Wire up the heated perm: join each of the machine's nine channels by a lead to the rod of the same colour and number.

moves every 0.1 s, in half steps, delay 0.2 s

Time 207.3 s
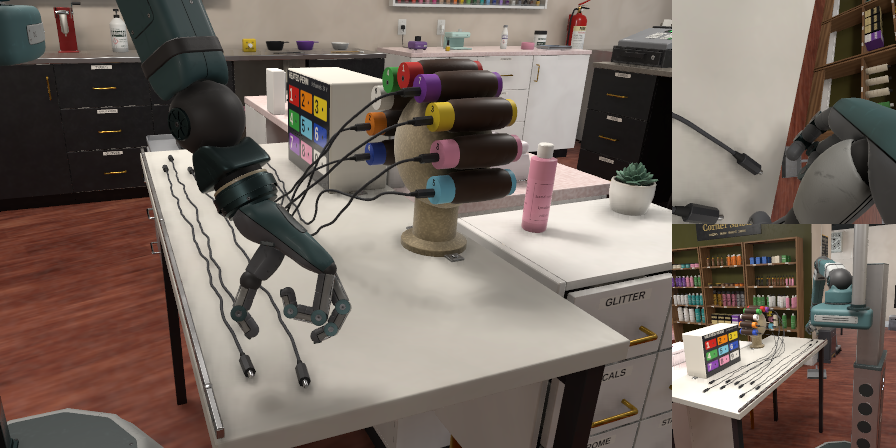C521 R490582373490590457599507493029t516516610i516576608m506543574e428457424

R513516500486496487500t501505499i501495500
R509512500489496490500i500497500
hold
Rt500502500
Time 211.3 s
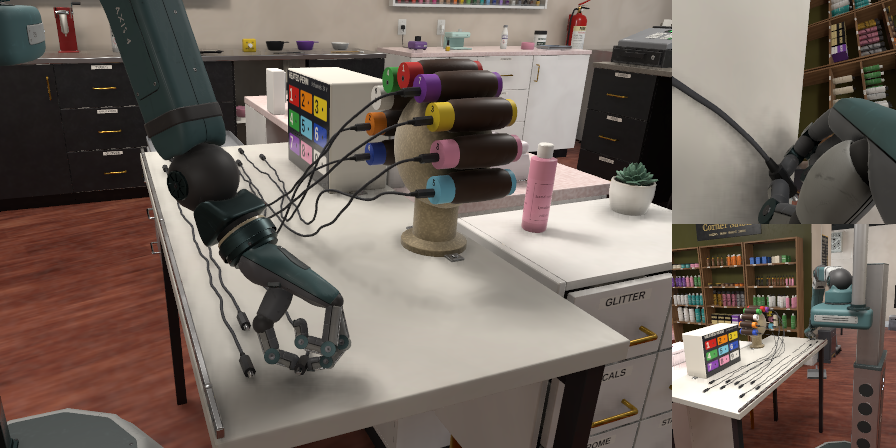C521 R494587373499587451600496492000t518534606i519555608m507544566e430465423

R501474498t500508495i503487492m500500497
R500486500m500501498
hold
hold
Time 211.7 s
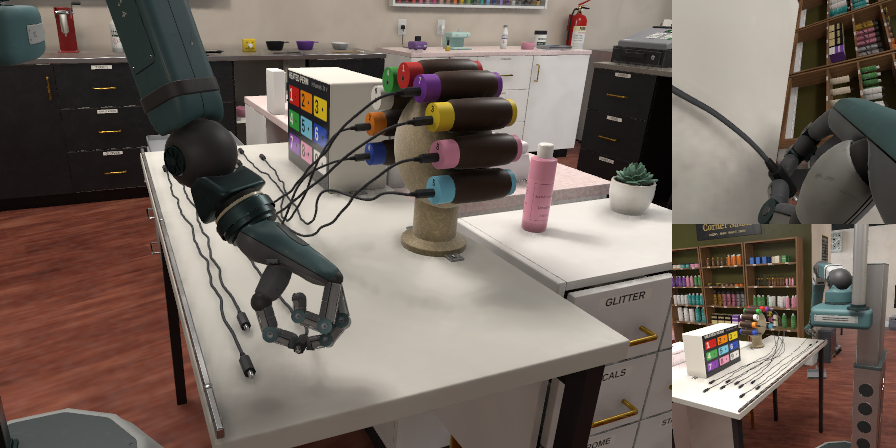C521 R494583373499587451600496492001t518534606i518555609m507544563e429460424

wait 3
R501484507498496504500
R502464514496490509500
R502440523493482514500
R503424530491476520500
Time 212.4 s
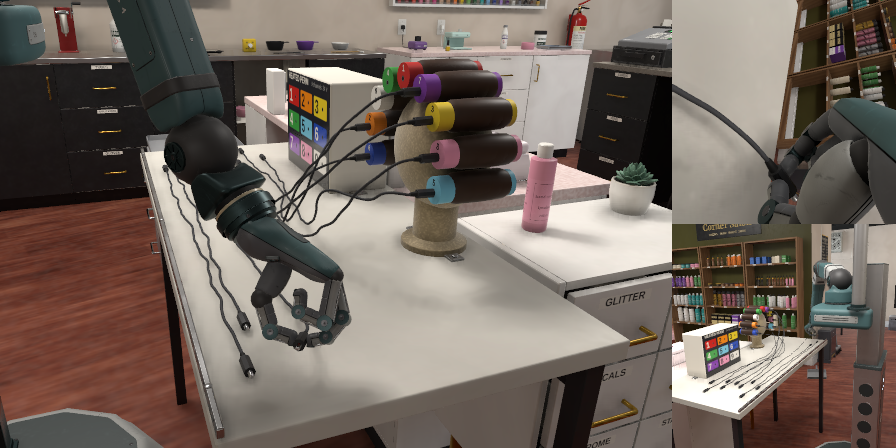C521 R494580374499587450600499495001t518534606i518555609m507544563e429457425

R504412535490472522500t500510494i503485490m500501500
R505406537489470524500t500512493i504483488
R505404537489470524500t501515491i505481486
R505404537490470522500t501517489i505479484
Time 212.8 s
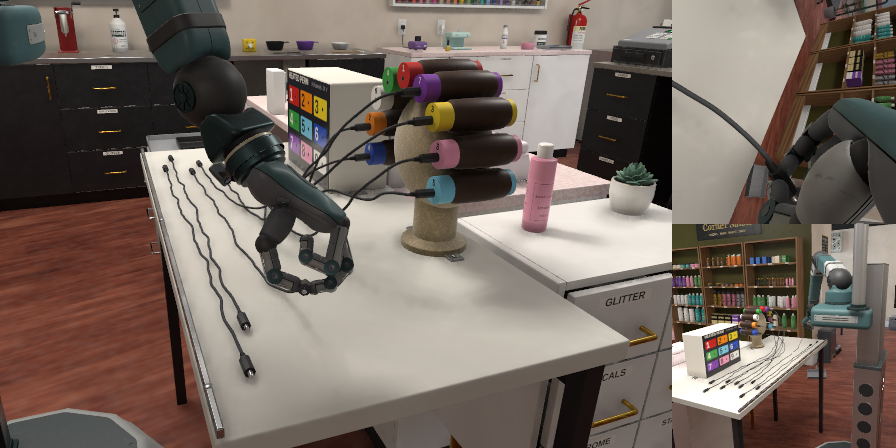C521 R495565380497583444599511511001t518534606i519555609m507545563e427441431

R505406537490468522500t502519488i506478482
R503408537490468522500t502522486i506476480
R503416541492468523500
R502428547492468521500
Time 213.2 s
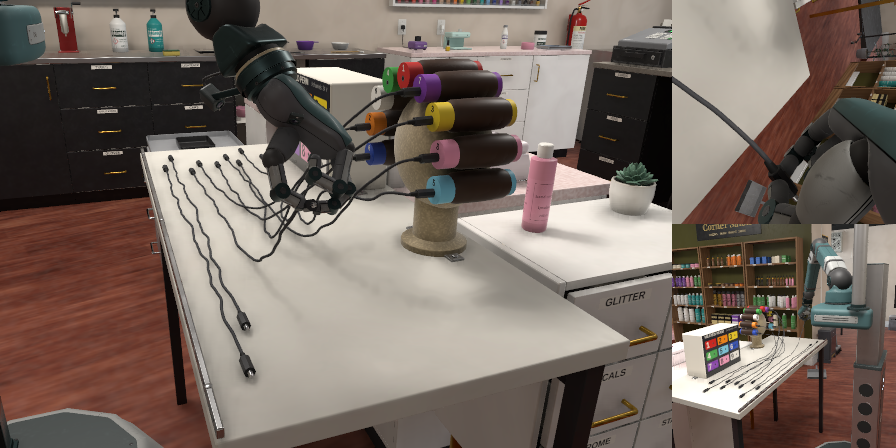C521 R496543388498577436589530533001t518534606i519555608m507545563e422426439

R503442554492466518500t502521486
R501454560492464518500
R500466566492464518500
R501476569492466516500t501519488i505478482
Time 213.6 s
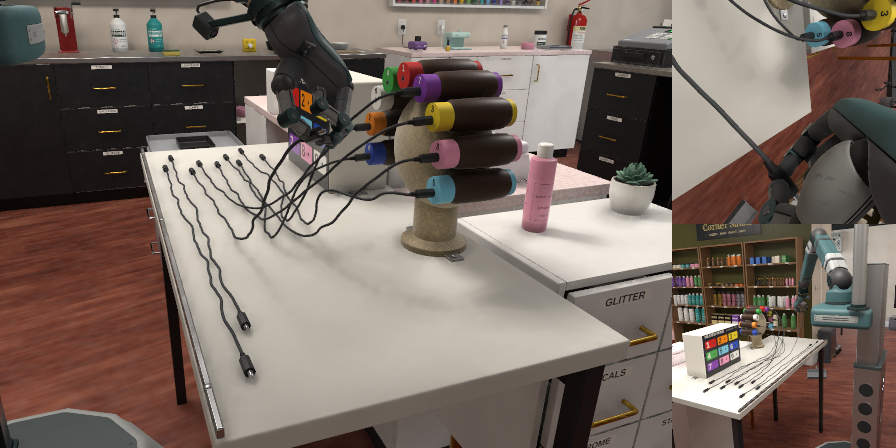C521 R496530399504573432574544551001t518534606i519555608m507545563e417417446

R499484572493464514500
R500490575493464514500t501515491i505481485m500500499
R499492577493464514500t500510494i503484489m500501498
R499494577494464513500t500507496i503486491m500500499
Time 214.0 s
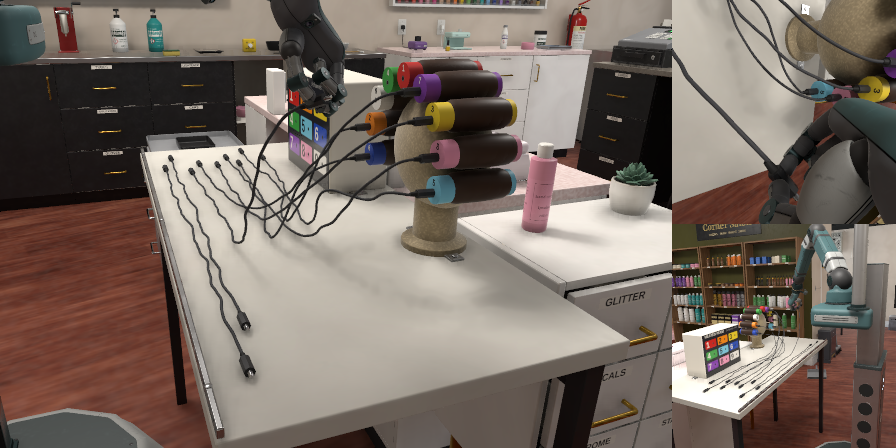C521 R496527411513570430556553564001t518535606i519555609m507545563e416413453

R500492575494464513500
R500492575494464513500
R502492576494464513500
R503494574494462513500
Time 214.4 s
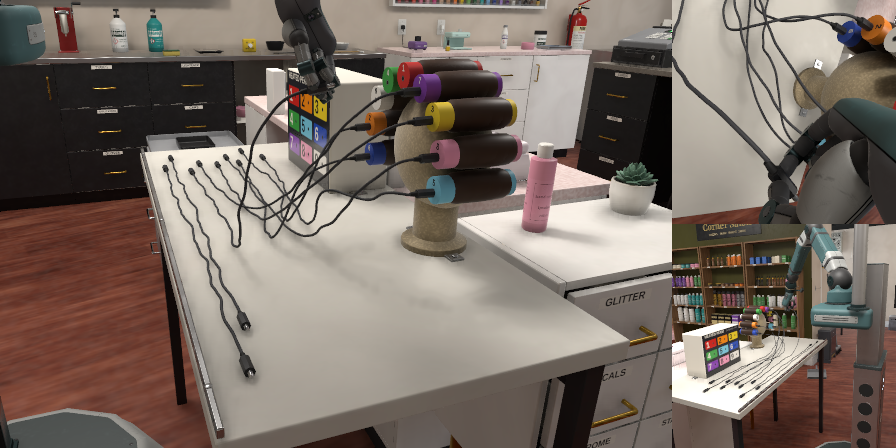C521 R497525428525569432530561573001t518534607i519555609m507545561e415411460

R504494572492462512500
R507494570493462510500
R518496566493464510500
R532500559494464513500
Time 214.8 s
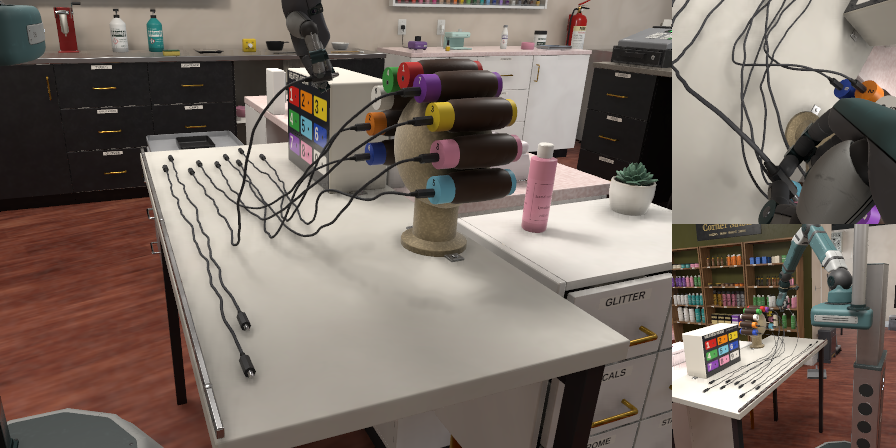C521 R498524441536568436508566575001t518534607i519555609m507545561e415409465

R553508547494466513500t500510494i503485489m500500501
R569514537495468511500t501512493i504483488
R571516529497476507500t501515491i504481485
R561512524498484504500t501517489i504479483
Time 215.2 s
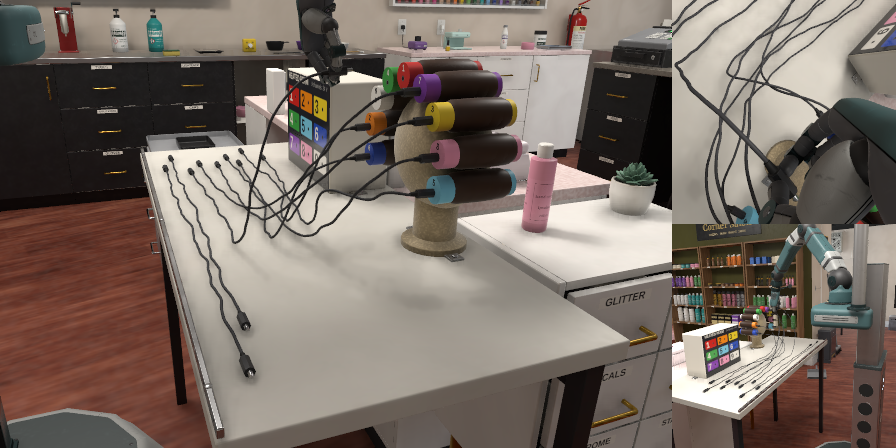C521 R509525453546569445481569570001t518534606i519555609m507545562e422415469

R547508518499490502500t501519488i505478481
R532504513t502522486i505476479
R517502506t502520487i505477480
Rt502516491i504480484m500500499
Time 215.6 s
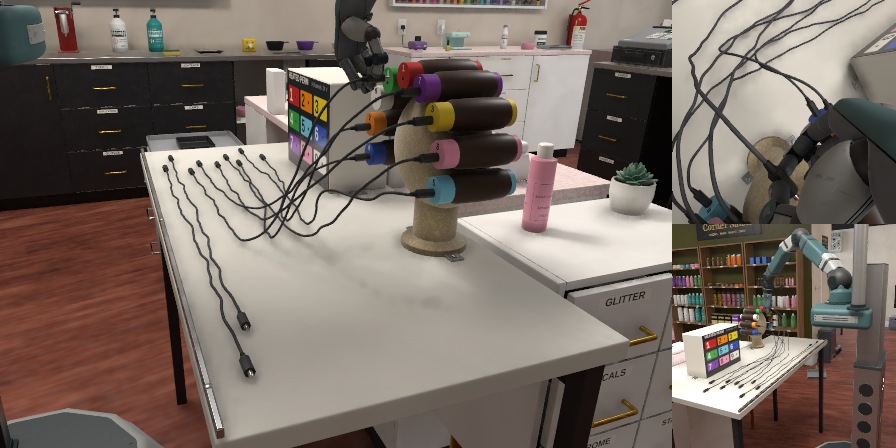C521 R518527457549570448474569567001t517534606i519555609m507545562e429423471

Rt501512493i503483487m500501498
Rt501507496i503486490
Rm500499500
Rm500499501
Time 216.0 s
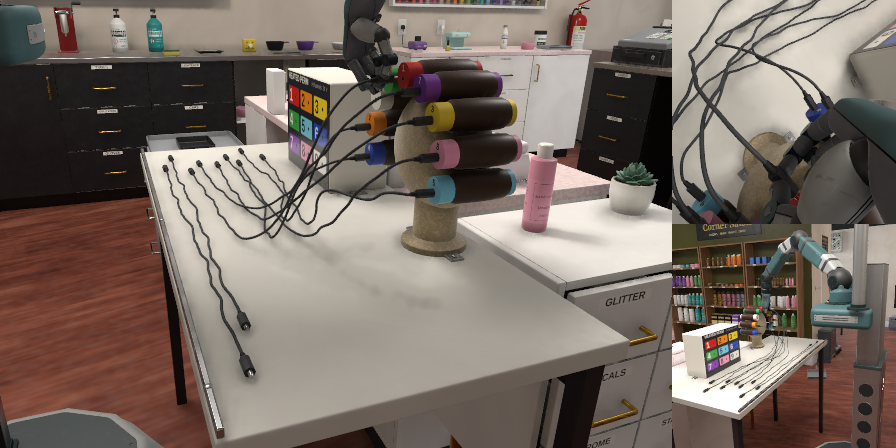C521 R520527457549570448474569567001t517534606i519555609m507546561e429423471

hold
hold
hold
hold
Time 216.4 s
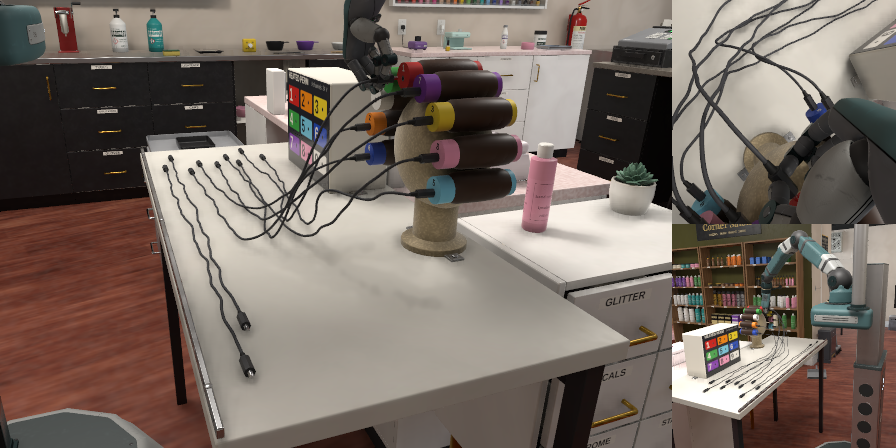C521 R520527457549570448474569567001t517534606i519555609m507545562e429423471

hold
R504500502500500504500
R505502504501502507500
R506502505
R507500503
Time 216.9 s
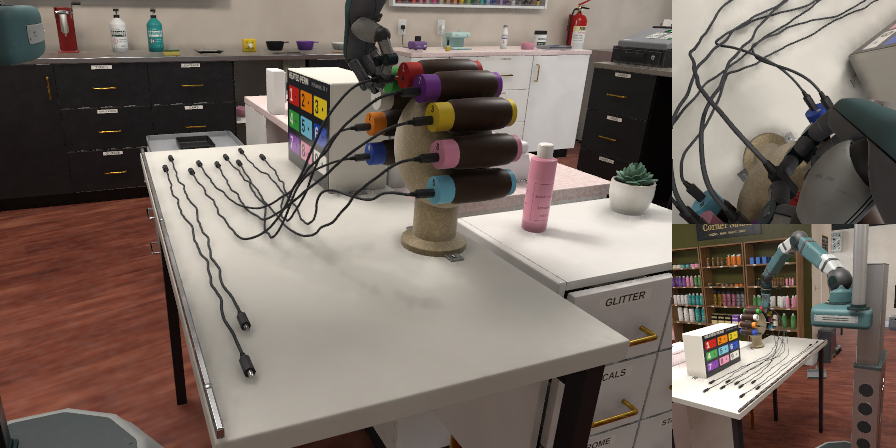C521 R520527458547571448472568568001t517534606i519555609m507545562e430425471

R508500502
R510500502
R511500505
R511498505
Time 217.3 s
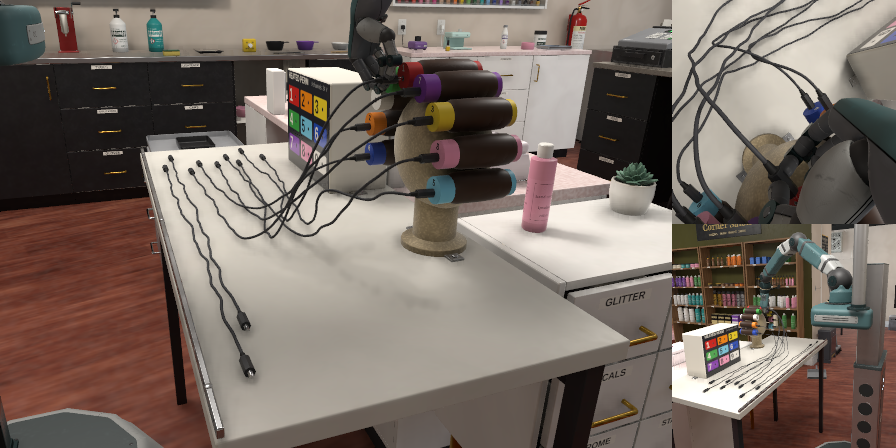C521 R522527458547571448472568568001t518534606i519555609m507545562e431426471

R509498504499494493500t500511494i504484488m500500501
R507500503497488483500t500513492i504482486
R505498503495482478500t500516491i505480484
R504498502493480477500t500518489i505479482
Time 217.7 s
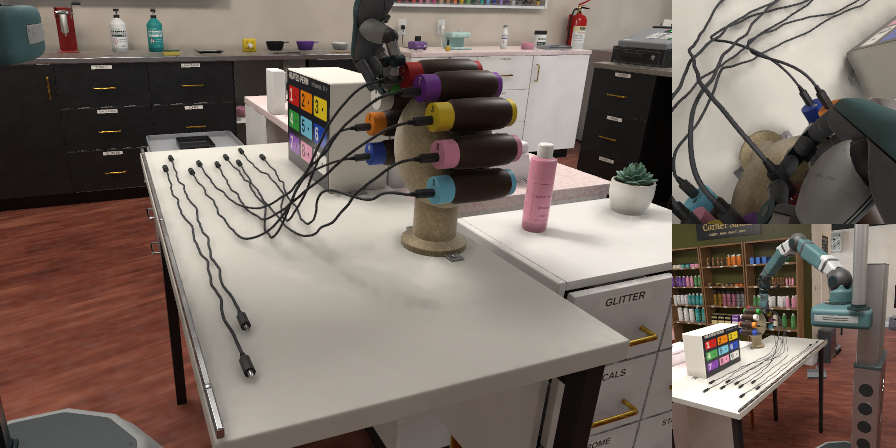C521 R523527459554567449474571566001t519534606i519555608m507545562e431425471

R504496502492480479500t500521487i505477480
R503496504492480479500t501522486i506476478
R503496504490480478500
R503494504490480480500
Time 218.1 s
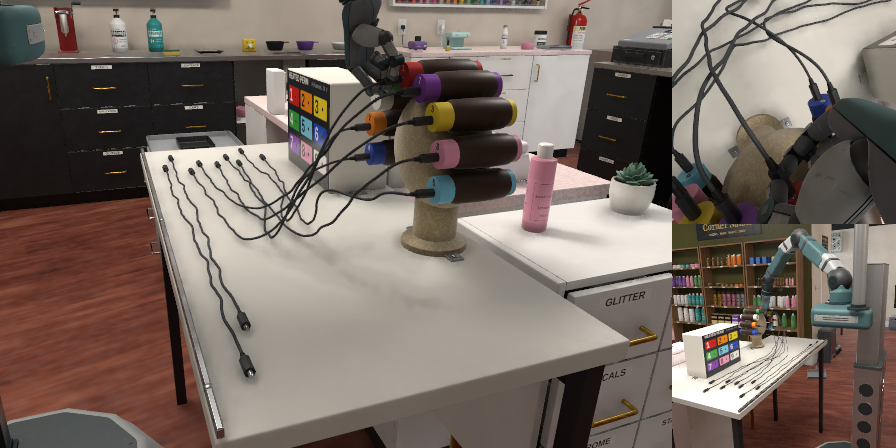C521 R524527459570555454476578558001t519534606i519555608m507545563e427421471

R503494504493486486500
hold
R502492505
hold
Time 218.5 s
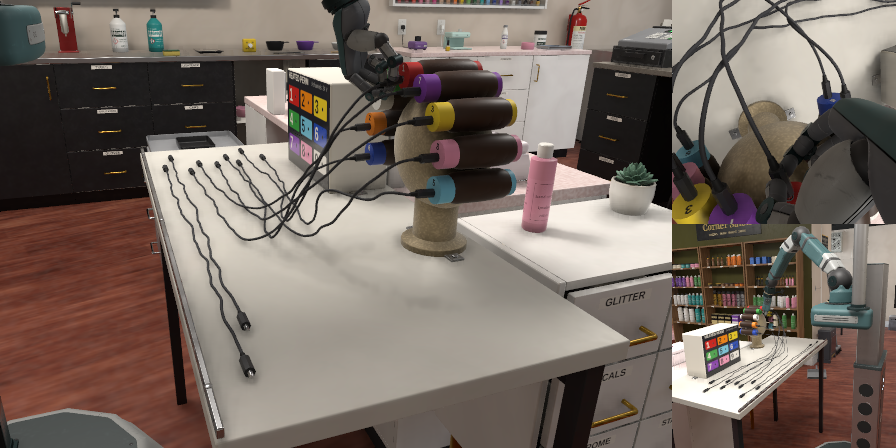C521 R524527459577548458478582553001t520534607i519555608m507545563e426419471

R502492505500500500500
R504492506502504505500
R506492507504508511500
R508492506505508513500
R508492506505508513500
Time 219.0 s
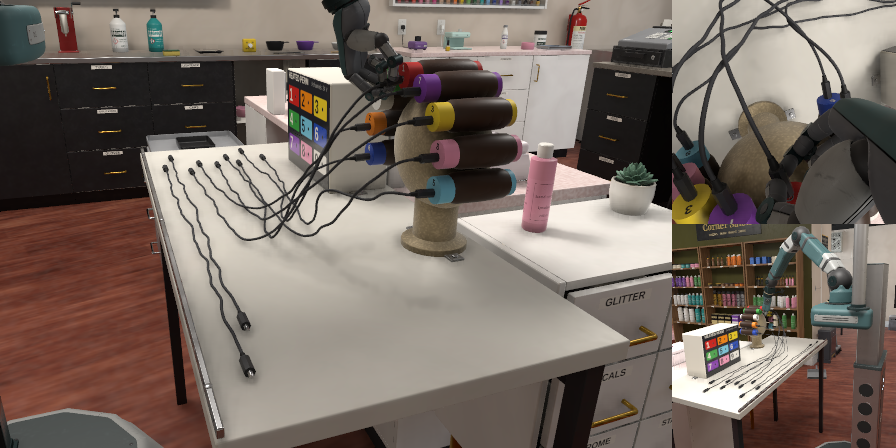C521 R524527459575551457477581554001t520534607i519555608m507545563e426420471

Rt499521486i506476479
hold
hold
hold
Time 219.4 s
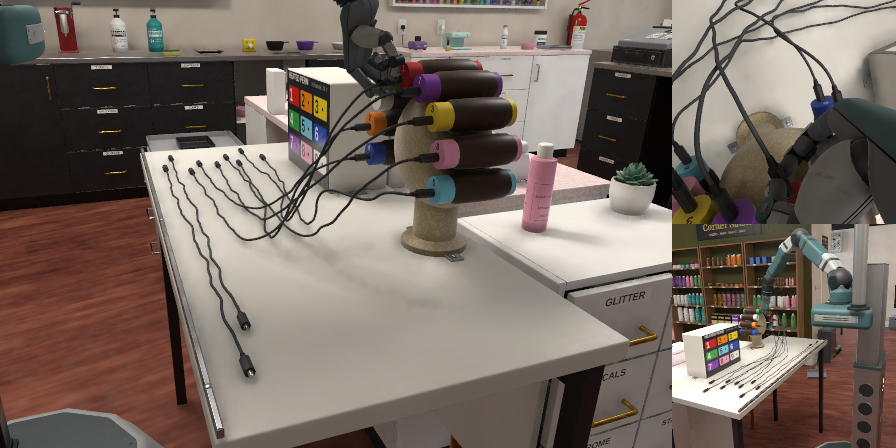C521 R524527459568557455473577558001t520534607i519555608m507545563e427421471

hold
hold
hold
R509492504501502507500
R511492505501502516500
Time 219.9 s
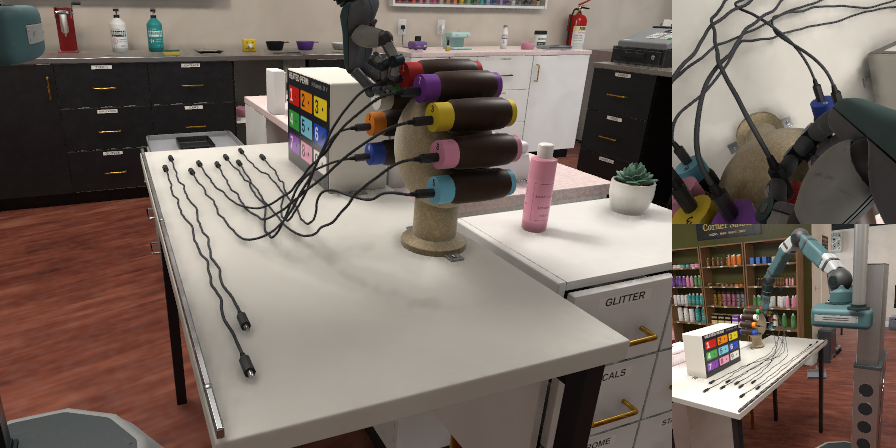C521 R524527459568557455473577558001t520534606i519555608m507545563e427421471

R514492504501502521500
R515492505500500518500
R517494506501500512500
R515494505500500504500
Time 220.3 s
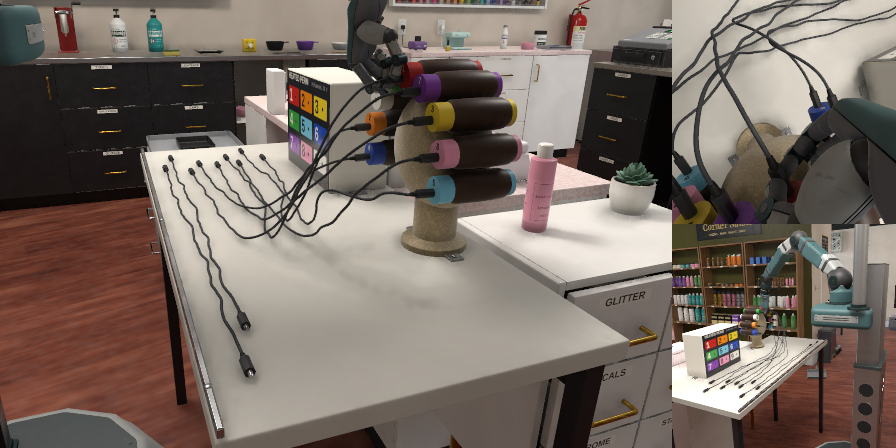C521 R524527459560566455464573559001t520534606i519555608m507545563e430425471

R517496506t498521486i506476478
R519496507
Rt501522484i506477481
hold
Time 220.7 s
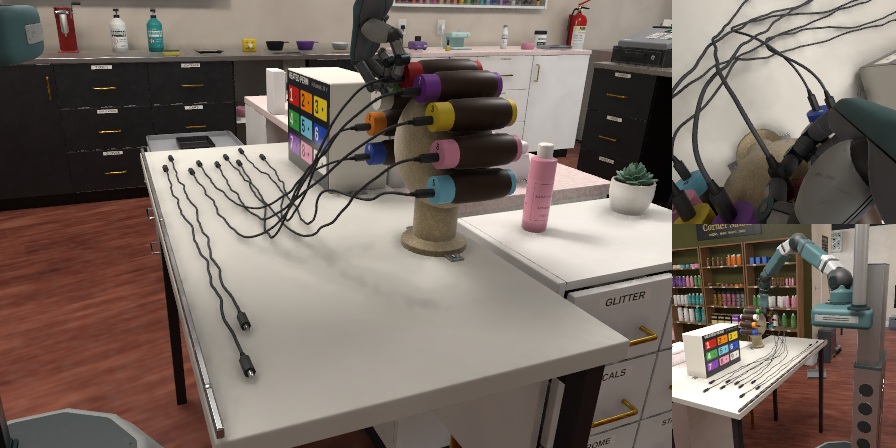C521 R525527460558568455462571559001t520534606i519555608m507545563e432427471

hold
hold
R508498502
R502498501t499517490i504481487
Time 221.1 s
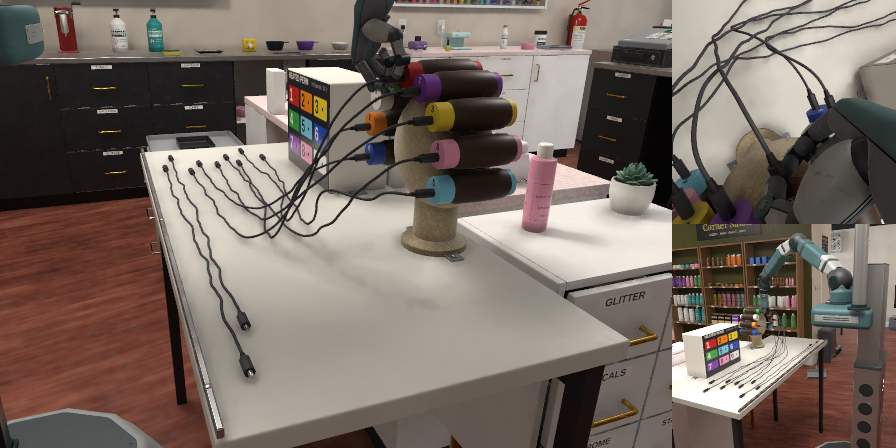C521 R525527460558568455462571559000t522535606i519555608m507545563e432427472

Rt499506497i501493496
Rt500499500i500501500
Rt500497500i500503500
R504500502t500495500i500504500
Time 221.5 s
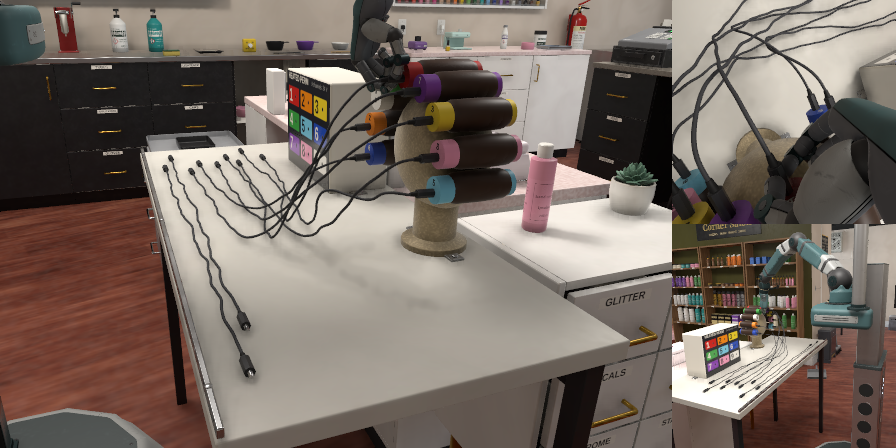C521 R525526460558567455463572559002t522534606i518557609m507545563e431426472

Rt497491500i499510499m500500502
Rt496493500i499508499m500498508
Rt496499500i499505499m500499507
Rt498503500m500499511
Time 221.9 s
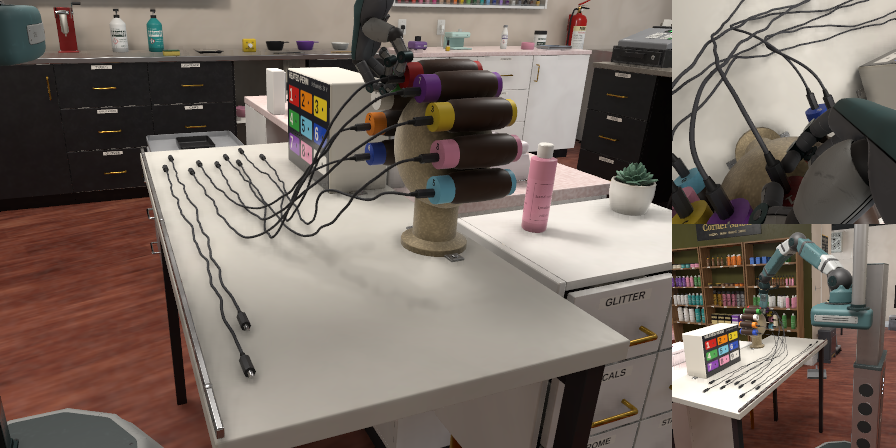C521 R525526460559567455463572559014t520526606i518565608m507544565e431426472

R496496505t499503500i500499500m499501510
R491490509
R484480510500498500500m500501505
R473470510m500500499
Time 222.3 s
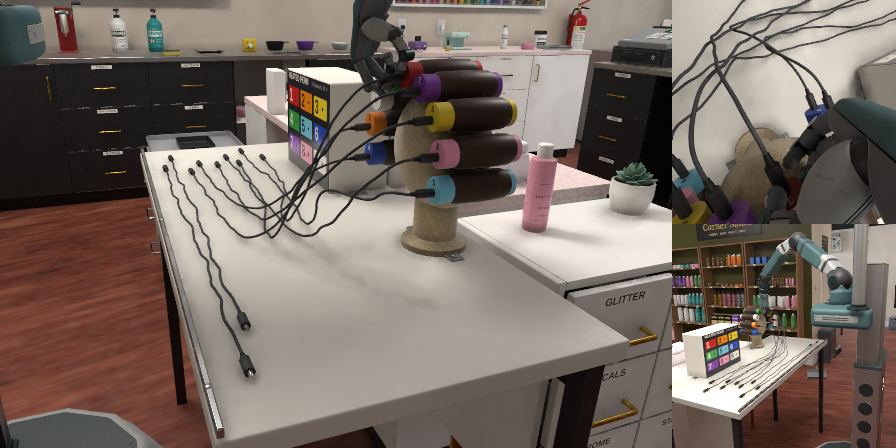C521 R524526461559567455463572559011t518528606i517566608m506544577e430425472

R455454501
R437444493500504500500
R422444479502512496500m500500498
R414452471503520493500t500498500i500502500m500500498
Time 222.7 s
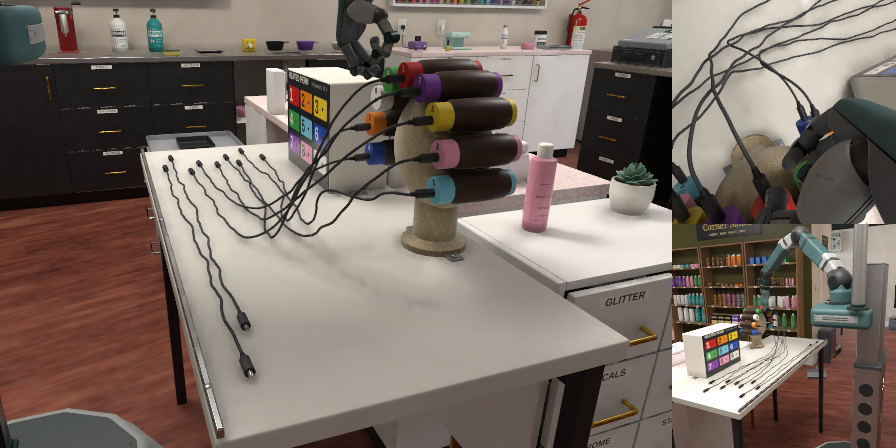C521 R516517462559567455463572559011t518529606i518565608m506544576e422416472

R416464467506528487500
R425478467507534486500
R436490468509536485500
R445502466509536485500
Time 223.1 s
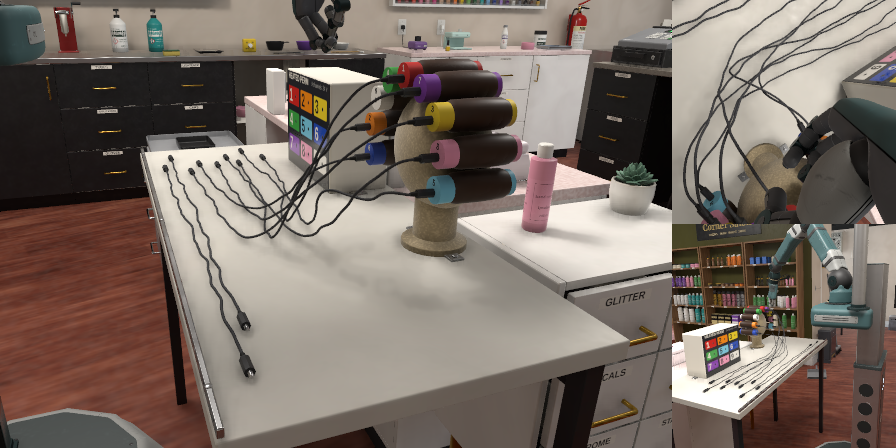C521 R499509455556564447481572567013t518527606i518567608m506544575e406403471

R456512462509536485500
R464522459509536485500
R473532459510536483500
R479540455510534483500
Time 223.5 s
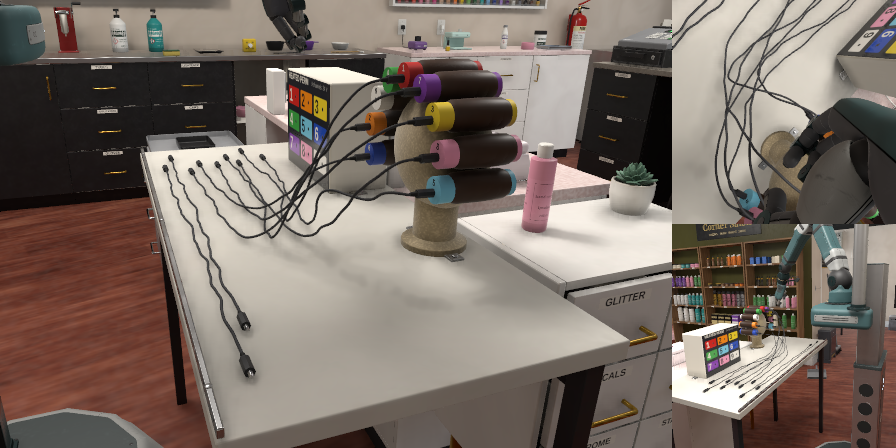C521 R489511448548562438507568573013t518527606i518567608m506544575e399399469

R484548453510534483500
R487552452510534483500
R489552453510534483500
R489552453510534483500
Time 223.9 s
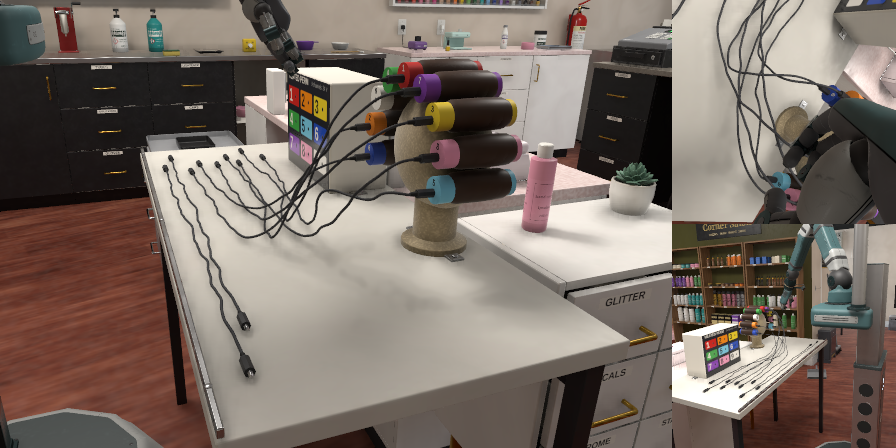C521 R485520438540561431533560573013t518527606i518567608m506544575e402401465

R489552453511534481500
R487552452511534481500
R487552452511532481500
R489554453511532481500
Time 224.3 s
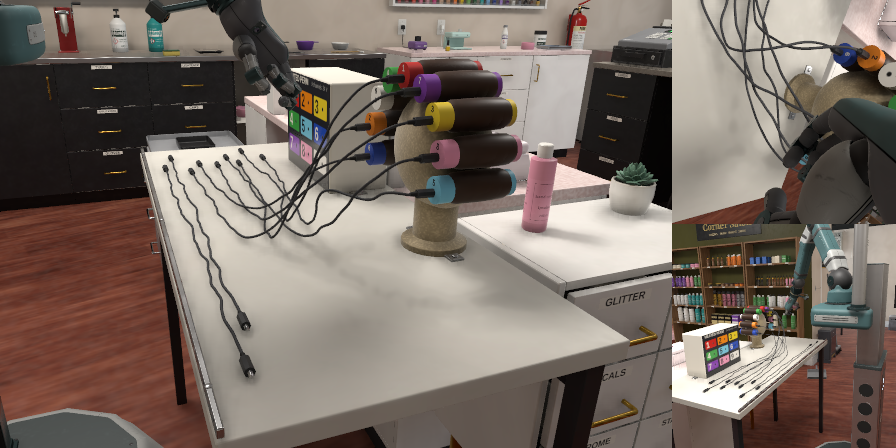C521 R482531429530562428557548566013t518527606i518567608m506544575e409406459

R487554452512532479500
R488554450512532479500
R487554452512532479500
R487554452513532477500
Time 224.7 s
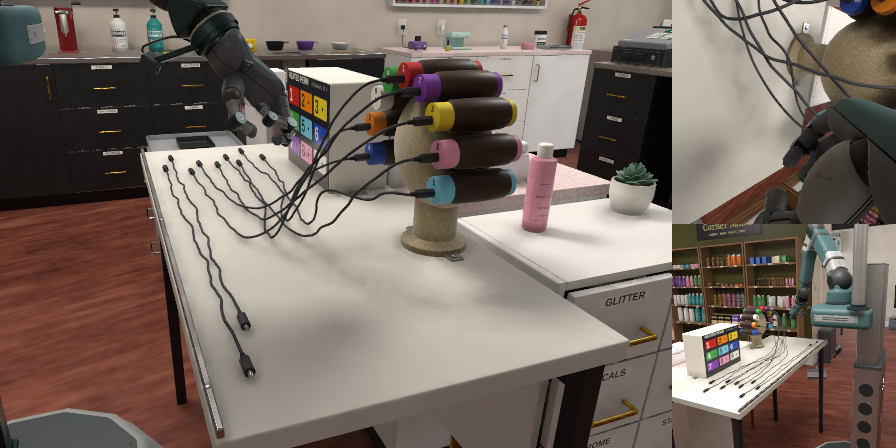C521 R479544418522565427579531552013t518527606i518567608m506544575e417414452

R487554452511530476500
R488556450511530476500
R488564450511530476500
R487574452511528476500
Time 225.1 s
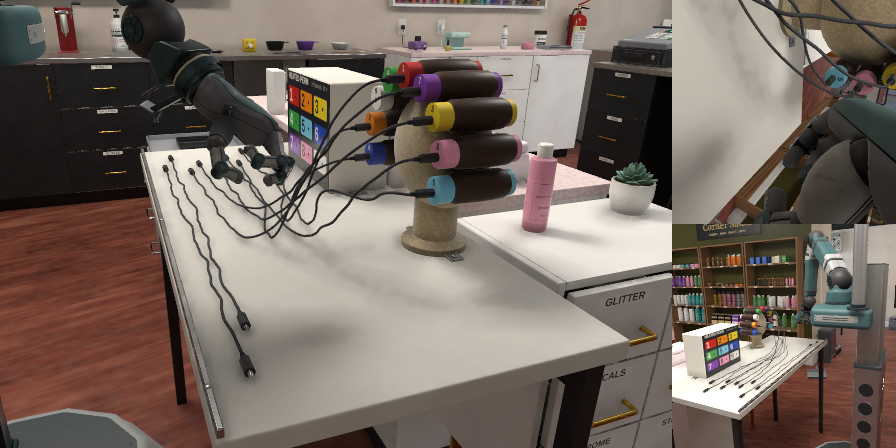C521 R476555408517568429593513535013t518527606i518567608m506544574e423425443

R488586459510524478500
R491594467508518484500
R494590480505512489500
R496578489503506495500
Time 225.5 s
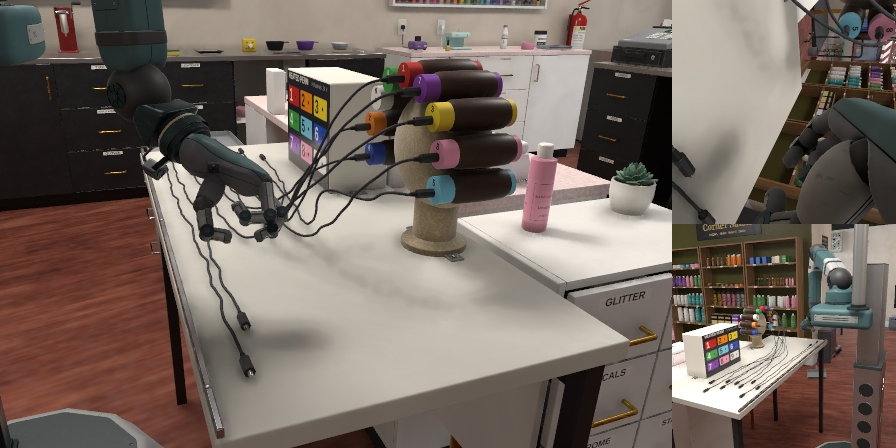C521 R474571401515571431598499521013t518527606i518567608m506544574e430444433

R499558497
R500540500
R499522502
hold
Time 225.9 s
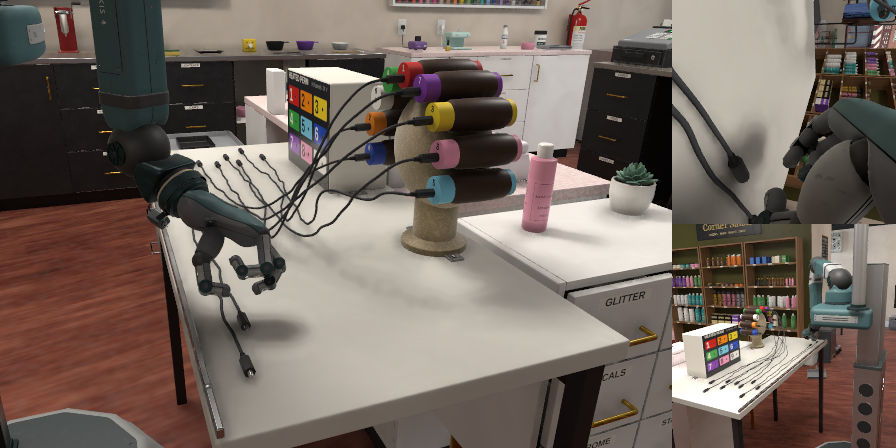C521 R474585399515571431598497518013t518527606i518567608m506544574e433457430

hold
hold
hold
R503512499
R503524499
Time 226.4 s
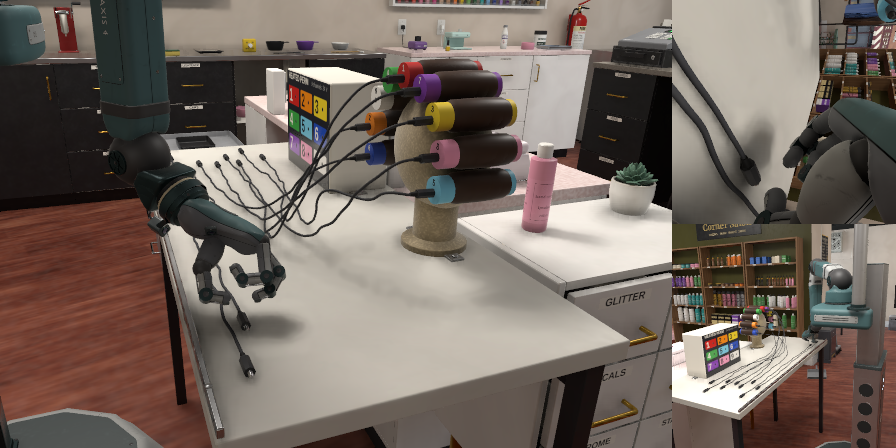C521 R474585399515571431598497518013t518527606i518567608m506544574e433458430

R503532499
R501532498
R500528500
R500520500
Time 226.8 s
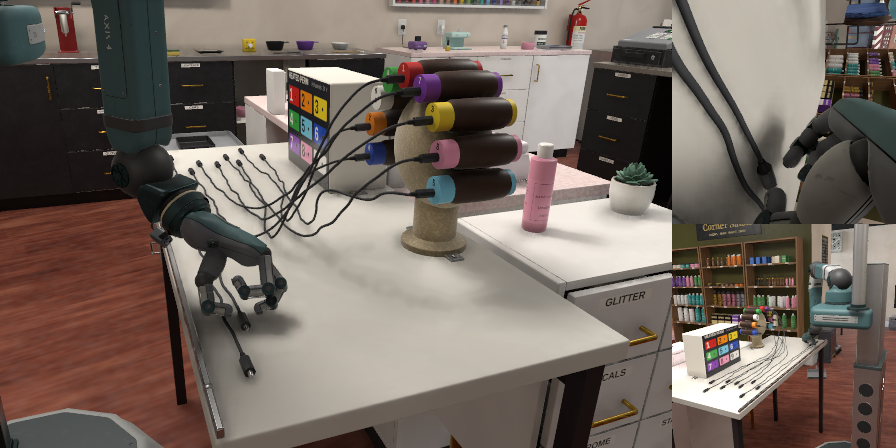C521 R474591399515571431598497518013t518527606i518567608m506544574e434463430

Rt500500501
R502508501t501499501i500495500
hold
Ri501495500
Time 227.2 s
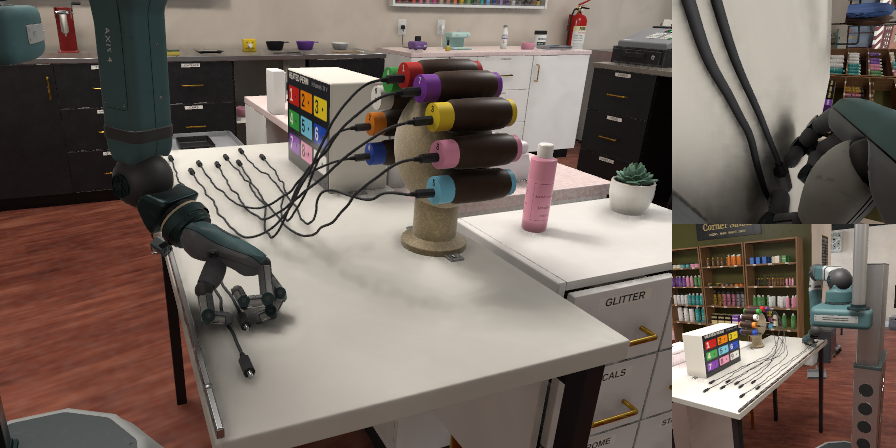C521 R474593399515571431598497518012t515528605i518566608m506544574e434465429

Ri501495500
Ri501495500
Ri500495500
Ri501495500
Ri501495500
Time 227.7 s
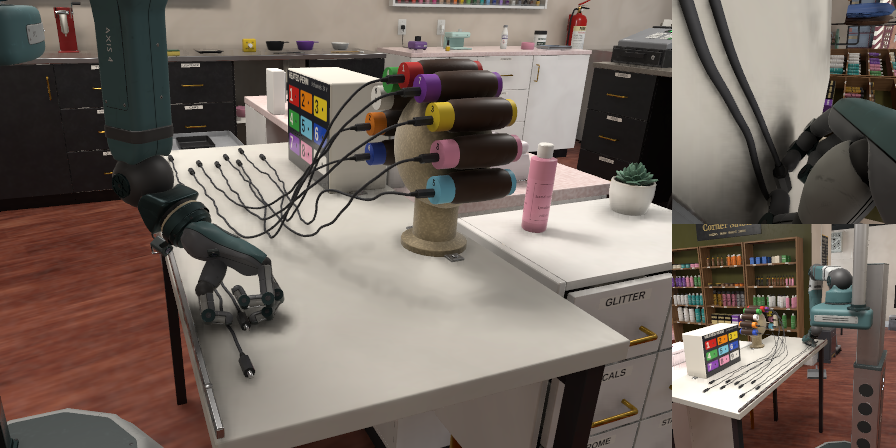C521 R474592399515571431598497518010t515527605i518560608m506544574e434465430

Ri501495500
Ri500495500
Ri500495500
Ri500495499
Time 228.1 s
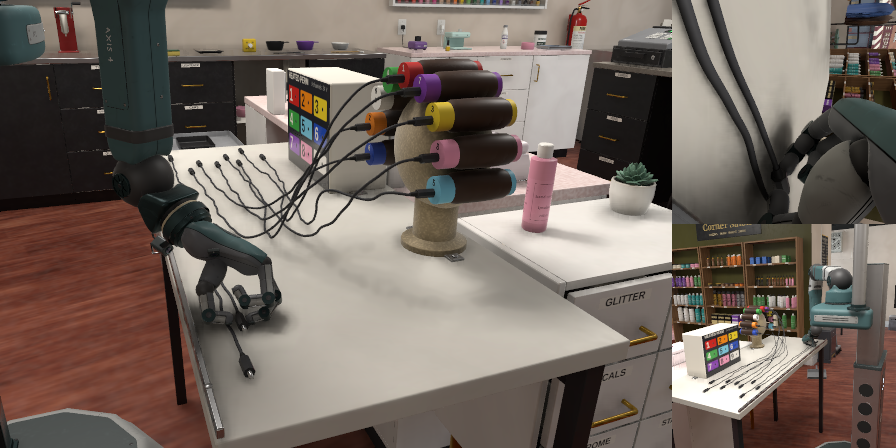C521 R474592399515571431598497518008t516527605i519556608m506544574e434465430

Ri501495499
Ri501495499
Rt502503500i501496498
Rt502514496i502488492m500500497
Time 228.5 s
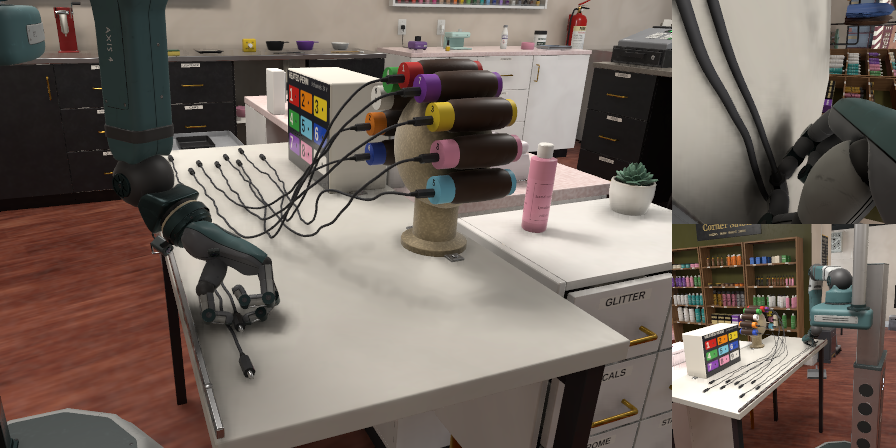C521 R474592399515571431598497518006t516527605i519552608m506544574e434465430

Rt504523490i505481484
Rt504525487i505477481m500500497
R503506499t505525485i506475479m500500497
R504502497t505525483i506474477m500500497
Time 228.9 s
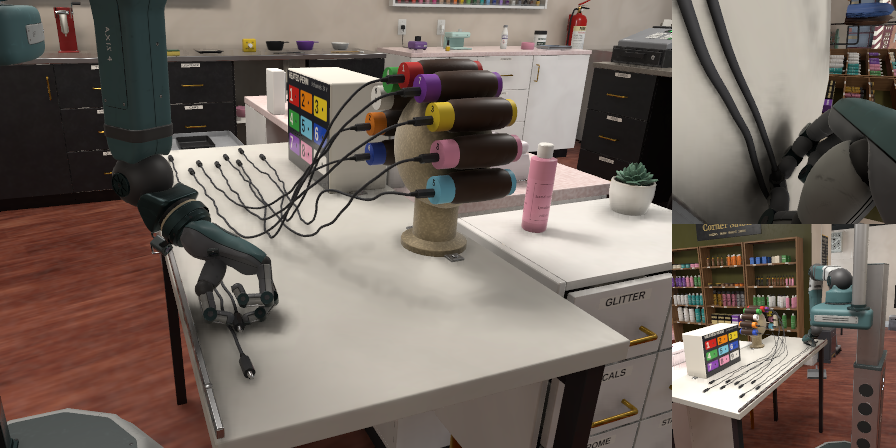C521 R474592399515571431598497518003t516531608i519554609m506544571e434465430

R504494497t505525482i507473476m500500497
R504484497
R501472498t504525481i507472474m500500497
R500462500t503521485i507475478m500500497
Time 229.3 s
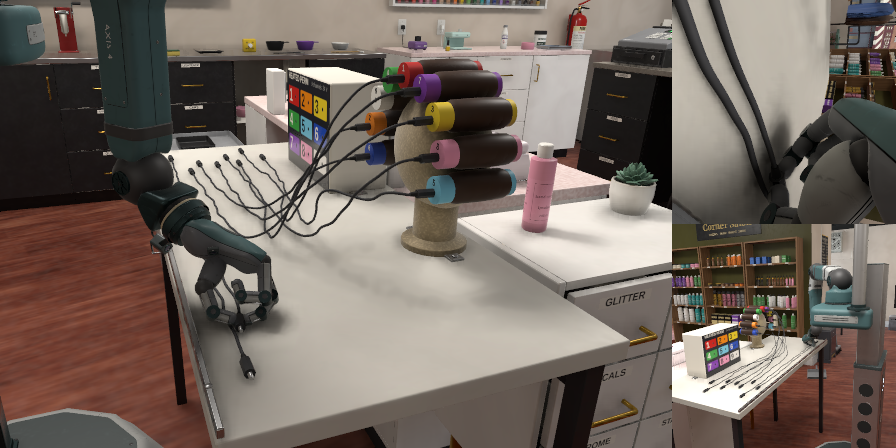C521 R474591399515571431598497519001t518533608i519554611m506544568e434463430

R500464500t502514492i504485488m500500497
R500470500t502515492m500500497
R498482499t503518489i504486487m500501497
hold
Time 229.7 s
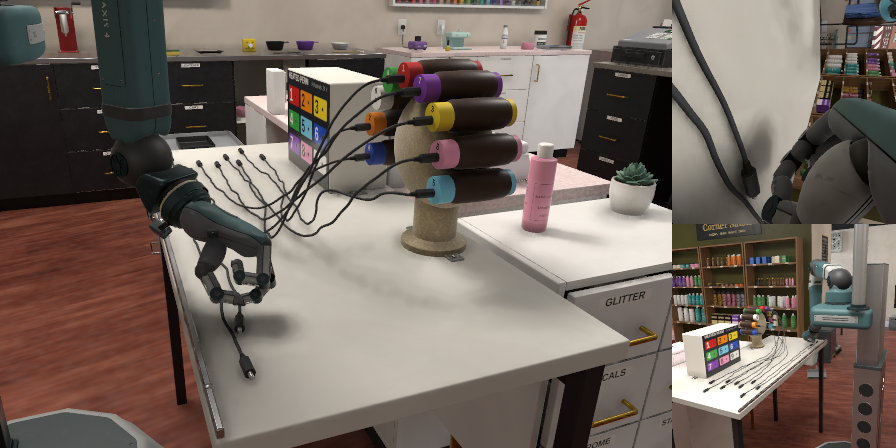C521 R474584399515571431598497519000t518538605i520547607m506544564e433456430

Rt503519488i504485486m500501500
R500500500i504485485
Rt502515492i503489489m500500502
Rt501502497i500503496m500499505
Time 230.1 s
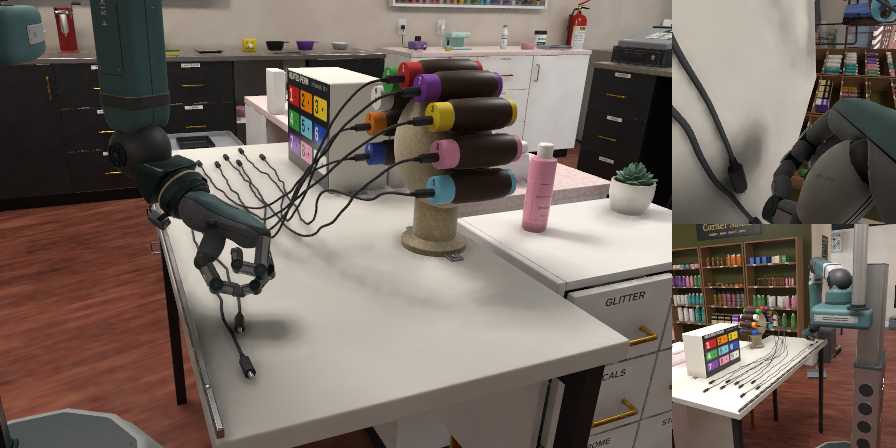C521 R474583399515571431598497518000t518538605i520547607m506545563e432455430

Rt500491500i498517500m500500506
Rt500486503i498520502m500499508
Ri498516503
Rt500493502m500499504
Rt500498500m500500503
